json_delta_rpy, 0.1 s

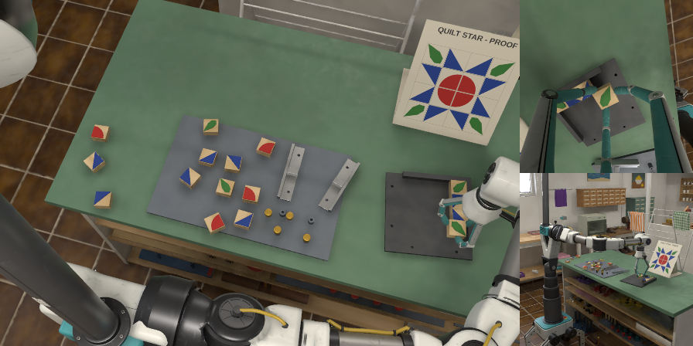R 449 -640 77, 0 -1 -100, -64 77 0, 40, tips 0 -28 199, 21 12 199, -25 14 199. Base. Camera -72 -283 1333, 39 10 -91, 25 -97 0

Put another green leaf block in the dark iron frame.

{"arm": {"position": {"x": -0.1, "y": 0.0, "z": -0.3}, "grip": 0.14}}
